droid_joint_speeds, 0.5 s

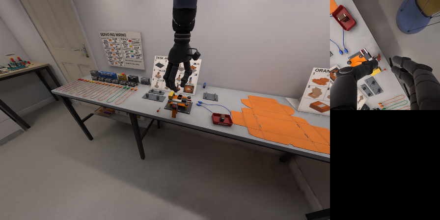R joints 142 23 -115 113 -70 42 45, 629 -37 1050, 1 0 -100, -66 75 0, 36, tips 0 -30 176, 15 29 178, -15 28 178. Torso joints 455. Base. Head 3 38. Camera 139 2 1283, 78 4 -62, 5 -100 0

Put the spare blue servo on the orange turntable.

[-0.07, 0.16, -0.21, -0.14, 0.01, -0.21, -0.05, 0.77, 0.000, 0.000, 0.000, 0.000, 0.000, 0.000, 0.000, 0.000, 0.000, 0.001, 0.000, 0.000, 0.000, 0.00, 0.00]
